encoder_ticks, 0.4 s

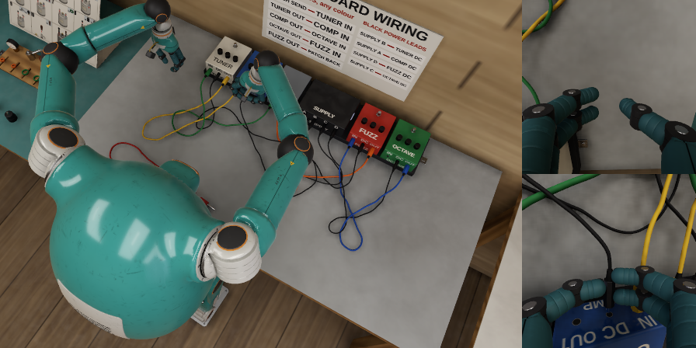R joints 86 20 -61 53 84 -77 -48, 572 46 862, -1 30 -95, -8 95 30, 5, tips 0 -12 129, 12 10 130, -12 11 130. L joints 69 60 -44 86 -103 99 123, 530 305 919, 0 1 -100, 6 100 1, 22, tips 0 20 145, 12 -19 147, -12 -19 147. Torso joints 467. Base. Camera -138 -360 2087, 37 17 -91, 49 -87 4
3030,2274,1353,2657,3004,1172,1502,5,0,-12,129,12,10,130,-12,11,130,2831,2729,1550,3030,878,3179,3444,22,0,20,145,12,-19,147,-12,-19,147,467,0,0,2048

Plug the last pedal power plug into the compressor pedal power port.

3047,2244,1359,2574,3009,1173,1453,0,0,-6,127,12,7,128,-12,7,128,2832,2727,1549,3026,877,3178,3442,22,0,21,146,12,-19,147,-12,-19,147,467,0,0,2048
